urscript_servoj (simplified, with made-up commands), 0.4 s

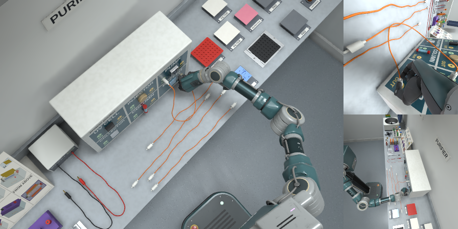R joints 42 42 -40 68 83 -51 -118, 687 -263 67, 74 -11 -67, -11 95 -28, 3, tips 20 33 107, 18 57 108, 7 46 62, -10 43 55, -22 42 51. Torso joints 795. Base. Camera 292 161 1483, 20 -19 -96, -65 -76 1
servoj([0.7333, 0.7268, -0.7012, 1.1842, 1.4438, -0.8913, -2.0572])
rq_move(247)
set_thumb([0.020, 0.033, 0.107])
set_index([0.018, 0.057, 0.108])
set_middle([0.007, 0.046, 0.062])
set_ring([-0.010, 0.043, 0.055])
set_little([-0.022, 0.042, 0.051])
set_torso([0.795])
set_base([0.000, 0.000, 0.0000])

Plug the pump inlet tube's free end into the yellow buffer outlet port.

servoj([0.7647, 0.6960, -0.7016, 1.1203, 1.4492, -0.9020, -2.0897])
rq_move(255)
set_thumb([0.021, 0.060, 0.088])
set_index([0.024, 0.033, 0.089])
set_middle([0.007, 0.046, 0.063])
set_little([-0.021, 0.042, 0.051])
set_base([0.000, 0.000, 0.0001])
